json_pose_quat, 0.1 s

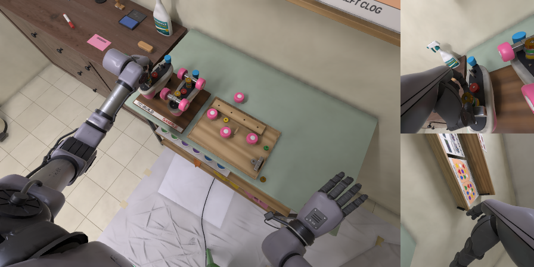R 444 -255 299, 75 -49 -44, 58 16 80, 96, tips 15 -12 123, 26 105 124, 5 106 125, -16 106 122, -40 102 103. L 535 520 156, -1 0 -100, -94 -34 1, 10, tips 15 -28 108, 22 -61 109, 5 -43 65, -12 -41 58, -27 -38 53. Base. Head 33 69. Camera 207 30 869, 30 20 -93, 54 -84 0
{"right": {"position": [0.444, -0.255, 0.299], "rotation": [0.509, 0.633, 0.566, 0.139], "gripper": 0.096, "thumb": [0.015, -0.012, 0.123], "index": [0.026, 0.105, 0.124], "middle": [0.005, 0.106, 0.125], "ring": [-0.016, 0.106, 0.122], "little": [-0.040, 0.102, 0.103]}, "left": {"position": [0.535, 0.520, 0.156], "rotation": [0.005, 0.820, -0.573, -0.006], "gripper": 0.010, "thumb": [0.015, -0.028, 0.108], "index": [0.022, -0.061, 0.109], "middle": [0.005, -0.043, 0.065], "ring": [-0.012, -0.041, 0.058], "little": [-0.027, -0.038, 0.053]}, "base": [0.000, 0.000, 0.000], "head": [0.575, 1.201]}

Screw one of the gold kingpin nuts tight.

{"right": {"rotation": [0.509, 0.634, 0.566, 0.139]}, "left": {"position": [0.537, 0.520, 0.157], "rotation": [0.006, 0.685, -0.728, 0.002], "gripper": 0.000, "thumb": [0.016, -0.034, 0.106], "index": [0.021, -0.053, 0.106], "middle": [0.005, -0.044, 0.063], "ring": [-0.011, -0.041, 0.057], "little": [-0.027, -0.039, 0.052]}, "head": [0.572, 1.200]}
